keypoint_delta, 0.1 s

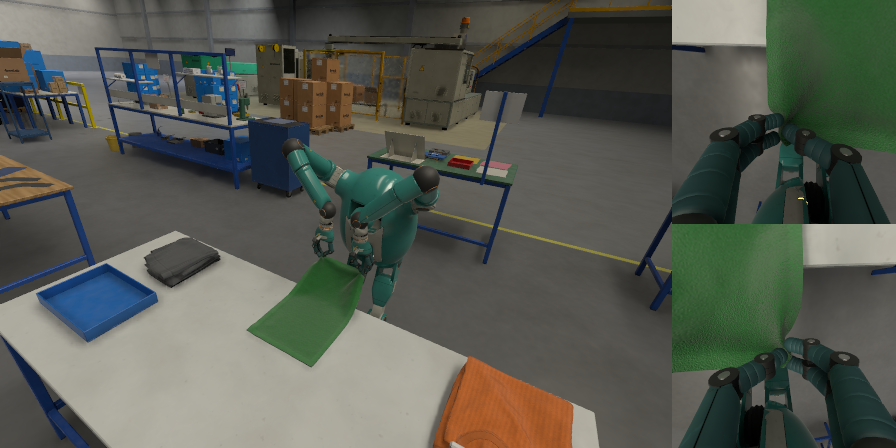R -24 779 1237, -7 99 12, -86 -12 50, 0, tips 0 -5 141, 12 8 144, -12 8 145. L 149 779 1128, 13 99 0, -84 11 52, 0, tips 0 7 142, 12 -8 145, -12 -11 145. Base. Camera 909, 2 45 89, 100 -5 0

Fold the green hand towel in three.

R500497500500499500500499500t500519489i500481491m500482491 L500497500t500479488i500520490m500521490 B500500500
